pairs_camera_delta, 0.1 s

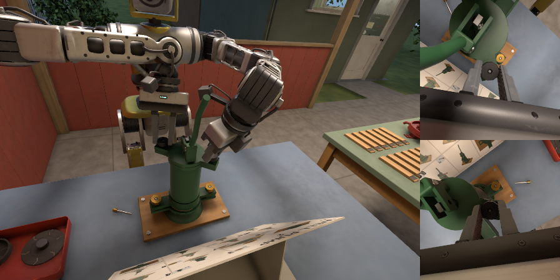R -119 -2 526, -10 97 24, -99 -8 -7, 27. L 6 34 499, -37 57 73, 69 -36 63, 27. Base. Camera 570, 11 -80 -58

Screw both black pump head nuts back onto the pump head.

R: position x=+0 y=+1 z=+1 grip=+11 | L: position x=+0 y=+1 z=-1 rotation rx=-0.2 ry=+0.2 rz=-0.4 grip=+11 | base forward=+0 left=+0 turn_left=+0.0
